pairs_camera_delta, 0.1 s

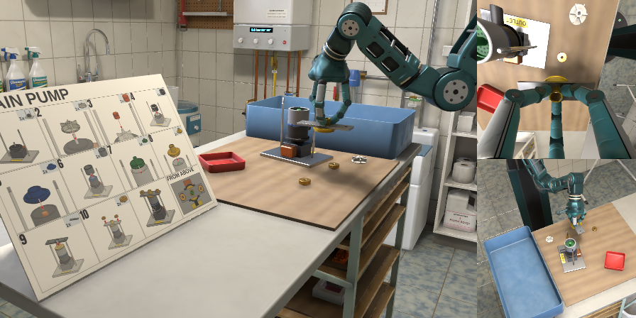R 216 -101 1122, -2 96 29, 48 26 -84, 18, tips 0 -18 152, 14 8 152, -15 9 152. Base. Camera 371, 2 -96 -29

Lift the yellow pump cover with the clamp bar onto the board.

position x=+10 y=+50 z=-16 rotation rx=-0.3 ry=-2.1 rz=-0.6 grip=-15 thumb thumb_x=+0 thumb_y=+16 thumb_z=-7 index index_x=-19 index_y=-11 index_z=-12 middle middle_x=+18 middle_y=-12 middle_z=-12 | base forward=+0 left=+0 turn_left=+0.0
